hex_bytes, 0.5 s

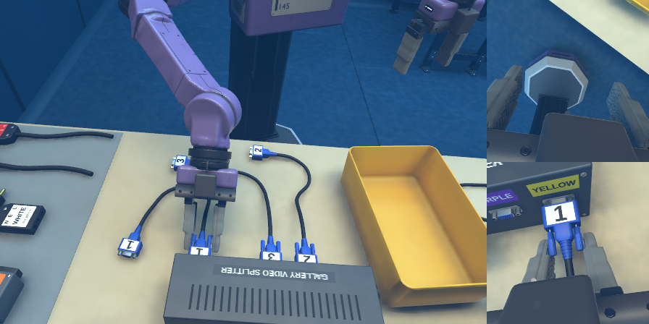R -33 515 292, -4 70 -71, -100 -1 5, 34. L 368 342 597, 0 100 0, -93 0 -37, 94. Camera 551, 5 74 68, 100 -7 0

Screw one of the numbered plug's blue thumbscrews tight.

94C7B56B27F87F77F9A447FF8238028008007FE000
